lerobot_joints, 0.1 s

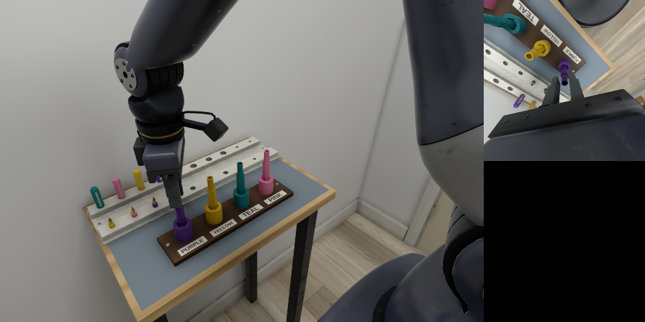R joints -16 36 96 0 48 138, 463 118 96, 0 0 -100, -85 53 0, 20. Torso joints 517. Base. Camera 81 258 434, 66 -49 -57, -61 -79 -3
{"j1.pos": -16.2, "j2.pos": 35.9, "j3.pos": 96.1, "j4.pos": 0.1, "j5.pos": 47.9, "j6.pos": 138.1, "grip.pos": 19, "t1.pos": 517.4, "forward.pos": 0.0, "left.pos": 0.0, "turn_left.pos": 0.0}

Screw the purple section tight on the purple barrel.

{"j1.pos": -16.2, "j2.pos": 36.0, "j3.pos": 96.1, "j4.pos": 0.1, "j5.pos": 47.8, "j6.pos": 113.1, "grip.pos": 19, "t1.pos": 517.4, "forward.pos": 0.1, "left.pos": 0.1, "turn_left.pos": 0.0}
